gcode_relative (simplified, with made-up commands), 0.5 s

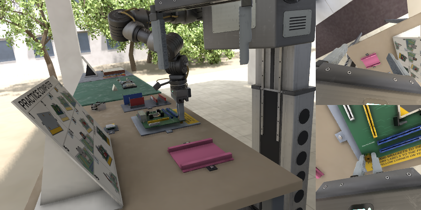R 298 -119 36, 0 0 -100, -27 -96 0, 19. L 510 370 304, 0 0 -100, 69 -73 0, 110. Base. Camera 704 663 334, -36 -90 -26, -91 40 -11

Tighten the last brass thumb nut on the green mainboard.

T1 G91 G1 X0.0 Y0.1 Z0.9 A0.0 B0.0 C-31.8 S0.0
